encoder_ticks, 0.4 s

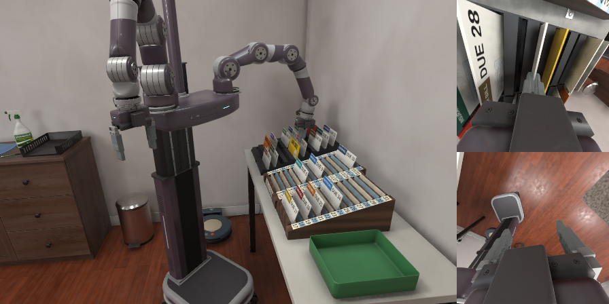R joints 55 2 26 125 0 27 -55, 215 -404 394, 0 0 -100, 0 -100 0, 94. L joints 59 69 14 72 -4 35 -101, 268 548 150, -13 -13 -98, -71 -68 18, 2. Torso joints 958. Base. Camera 910 -799 671, -61 70 -37, 77 64 -5
2669,2072,2344,3470,2049,2352,1426,94,2715,2833,2209,2872,1997,2442,900,2,958,0,0,2048

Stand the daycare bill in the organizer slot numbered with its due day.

2670,2072,2344,3470,2050,2352,1425,94,2710,2766,2202,2910,2003,2478,898,0,958,0,0,2048
